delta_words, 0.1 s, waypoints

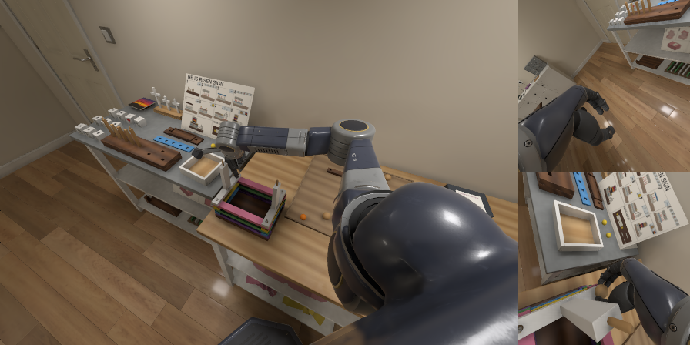R -88 531 511, 15 98 -10, -24 14 96, 22, tips 15 29 124, 24 65 125, 6 67 126, -10 40 58, -21 40 53. L -537 401 -21, 0 100 0, 70 0 -72, 32, tips 15 -23 124, 23 -70 125, 7 -70 125, -10 -40 66, -22 -39 59. Base. Head -34 46. Camera 651, 0 72 69, 100 0 0

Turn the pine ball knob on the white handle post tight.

R away 2 cw 36 tipright 1 close 15t501509498i499496499m500493497r500501498l500501499 L left 1 tipaway 0 open 1t500501500i500500500m500500500r500499499l501500499 B500500500 E503499
